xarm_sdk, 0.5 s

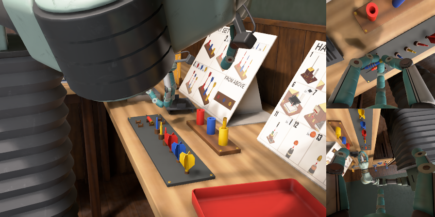R 380 -318 1087, -13 72 -68, -80 33 50, 142, tips 0 -82 147, 71 41 147, -71 41 147. L 508 22 859, 2 -23 -97, -12 -97 23, 7, tips 0 11 146, 11 -6 147, -11 -6 146. Base. Camera 82 -823 1164, 42 85 -32, 89 -45 -1
right.set_servo_cartesian([379.8, -318.1, 1087.4, 143.7, 32.1, -134.0])
right.set_gripper_position(850)
right.move_thumb(0.0, -81.8, 146.7)
right.move_index(70.7, 40.8, 146.7)
right.move_middle(-70.7, 40.8, 146.7)
left.set_servo_cartesian([507.6, 22.2, 858.8, 166.9, -2.9, -6.4])
left.set_gripper_position(45)
left.move_thumb(0.0, 10.9, 145.9)
left.move_index(10.8, -5.9, 146.5)
left.move_middle(-10.6, -5.7, 146.4)
base.move(0.0, 0.0, 0.0)

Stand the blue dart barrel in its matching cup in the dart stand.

right.set_servo_cartesian([379.8, -317.6, 1087.4, 143.8, 32.0, -133.9])
left.set_servo_cartesian([550.1, -37.8, 922.2, 119.3, -3.7, 2.8])
left.set_gripper_position(0)
left.move_thumb(0.0, 7.8, 144.5)
left.move_index(5.1, -3.9, 143.8)
left.move_middle(-4.1, -2.6, 143.4)
base.move(0.0, 0.1, 0.0)
